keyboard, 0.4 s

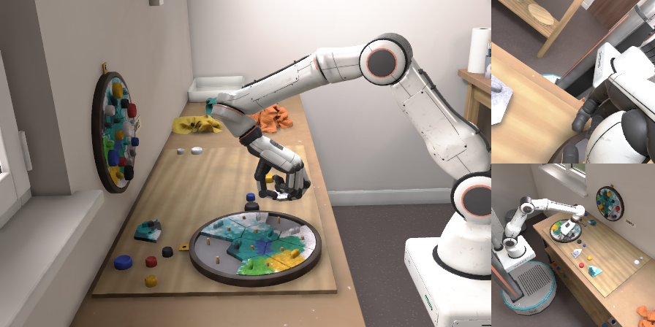R 75 613 1242, -2 100 -8, 99 1 -15, 11, tips 24 44 154, 25 90 157, 9 62 104, -14 57 93, -31 55 84. Base. Camera 679, -2 37 93, 100 4 0

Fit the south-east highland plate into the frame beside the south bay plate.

> d30 f4 w99 k4 q11 x1 ring 0 -1 1
